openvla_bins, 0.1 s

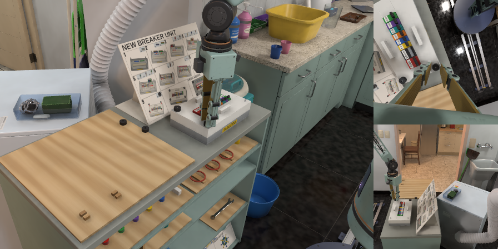R 72 -25 1090, -6 83 55, 31 54 -78, 33. Base. Camera 1511, 6 -83 -55

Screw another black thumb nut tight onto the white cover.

126 121 124 128 122 124 60 128 128 128
